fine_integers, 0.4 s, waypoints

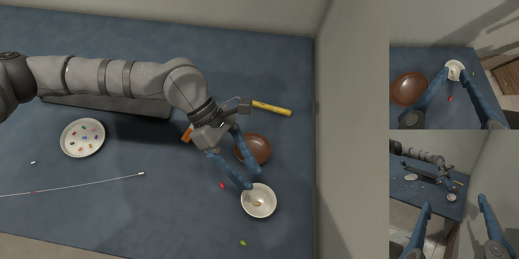R 479 -40 320, 27 87 -42, 93 -11 35, 124. L 560 274 86, 38 -66 -64, -75 -63 21, 30. Camera 399 74 707, 11 49 -87, 96 -28 -3
47938,-4028,32040,-15564,-17189,-13419,12400,56013,27385,8597,22736,-9262,8998,2994

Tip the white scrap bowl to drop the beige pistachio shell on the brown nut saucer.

47926,-4020,32041,-15563,-17188,-13420,12400,60321,25396,2954,21878,-10550,8471,2994
